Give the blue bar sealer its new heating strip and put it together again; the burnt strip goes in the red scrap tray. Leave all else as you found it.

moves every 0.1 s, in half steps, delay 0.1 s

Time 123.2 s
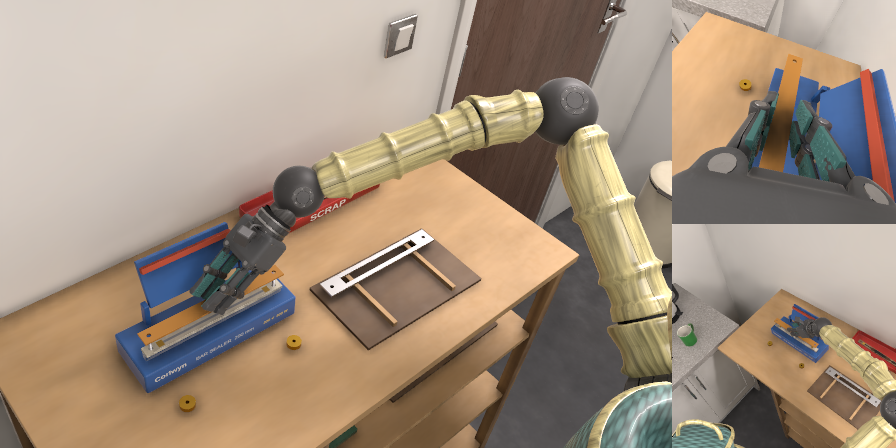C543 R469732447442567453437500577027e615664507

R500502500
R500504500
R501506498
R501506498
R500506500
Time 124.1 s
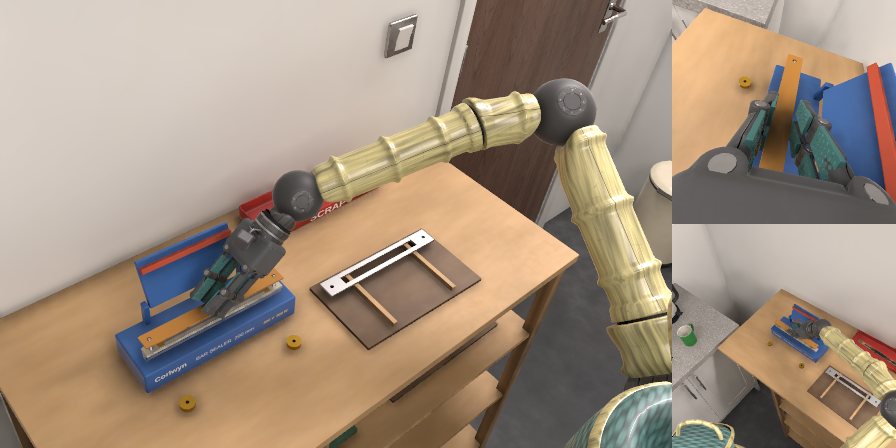C543 R469734447442567453437500577027e614664508

hold
R500500497
hold
R500500500
hold
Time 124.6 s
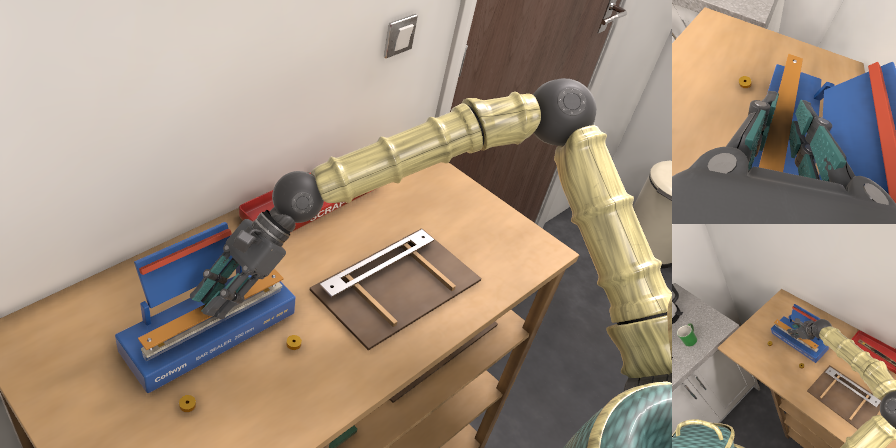C543 R469735447442567453437500577027e614665508

hold
hold
R501504498
R501510498
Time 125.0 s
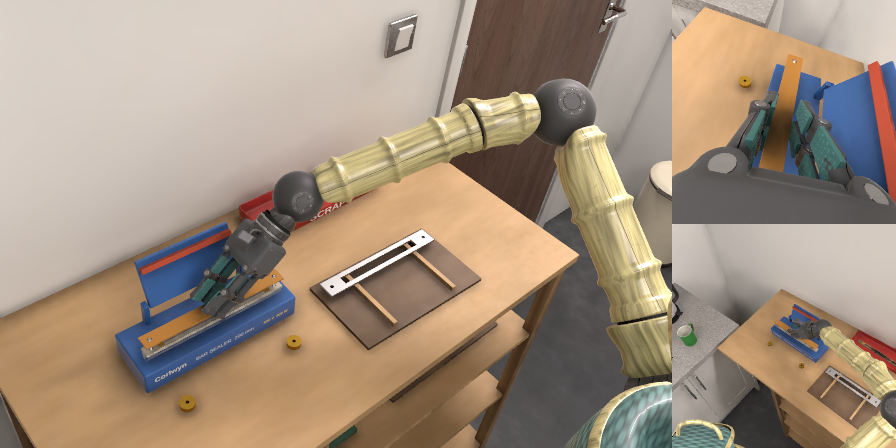C543 R469735448442567453437500577027e614665508

R500516500e497512505
R498520499e495514506
R500518500
R500514500
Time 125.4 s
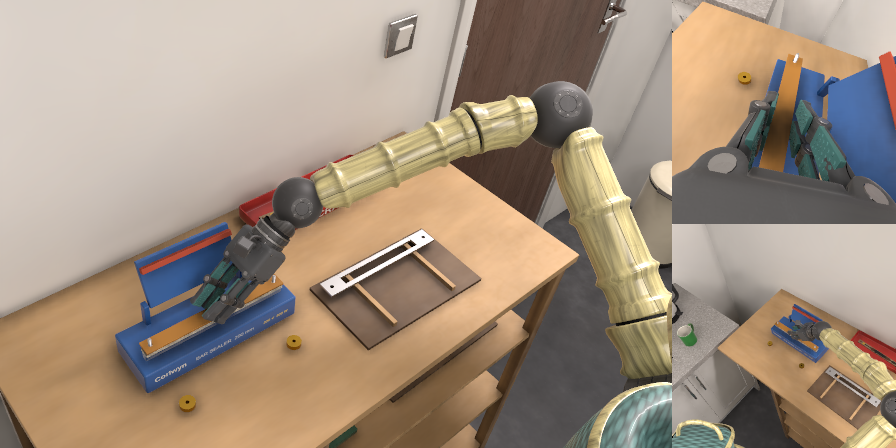C543 R469738447442567453437500577027e614667509

R500508500
hold
R500502500
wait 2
R498502499500502500515
hold
